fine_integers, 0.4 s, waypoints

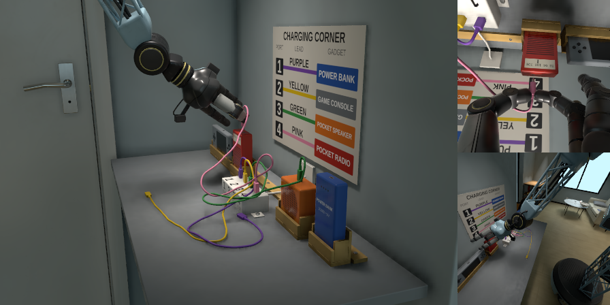R 671 670 167, 72 33 -61, -42 91 -1, 3, tips 0 -16 159, 30 93 177, 0 11 162, -30 94 176. Camera 773 -483 393, -11 96 -27, 99 11 -2
67082,66979,16692,-4874,21811,2298,342,0,-1600,15939,3035,9332,17670,0,1072,16164,-3034,9359,17637

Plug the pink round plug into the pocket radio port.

67160,66999,16286,-4887,21802,2308,0,0,-506,15296,3034,9375,17652,0,-627,15137,-3034,9391,17622
